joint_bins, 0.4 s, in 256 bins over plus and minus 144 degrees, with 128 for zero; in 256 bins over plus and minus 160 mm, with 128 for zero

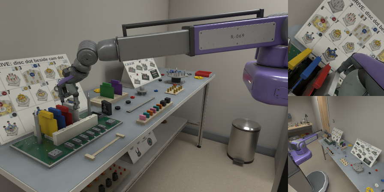R joints -24 83 212 -25 -55 44, 785 268 112, -2 -2 -100, 98 -20 -2, 27, tips 15 14 122, 15 79 123, 7 33 70, -8 29 64, -17 31 56. Torso joints 705. Base. Camera 285 866 394, 30 -90 -32, -95 -32 2

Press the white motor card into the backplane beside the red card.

128 129 127 128 128 128 81 127 115 130 127 142 129 128 128 128 128 128 128 127 128 127 128 128 128 128
